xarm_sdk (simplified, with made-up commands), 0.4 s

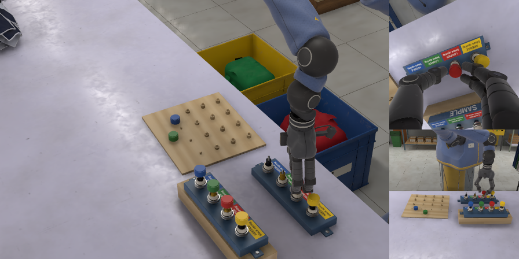R 656 -422 996, 0 0 -100, 89 46 0, 30, tips 0 -27 176, 15 26 179, -15 26 178. Base. Camera 1848 -162 2124, -71 -32 -62, -38 92 -4
arm.set_servo_cartesian([655.7, -421.9, 995.5, -180.0, -0.3, 117.4])
arm.set_gripper_position(170)
arm.move_thumb(0.0, -27.0, 176.3)
arm.move_index(15.2, 26.2, 178.5)
arm.move_middle(-15.2, 25.6, 177.8)
base.move(0.0, 0.0, 0.0)

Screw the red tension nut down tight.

arm.set_servo_cartesian([657.7, -423.1, 995.4, -180.3, -0.3, 163.0])
arm.set_gripper_position(171)
arm.move_thumb(0.0, -26.7, 176.2)
arm.move_index(15.2, 25.9, 178.5)
arm.move_middle(-15.2, 26.0, 177.7)
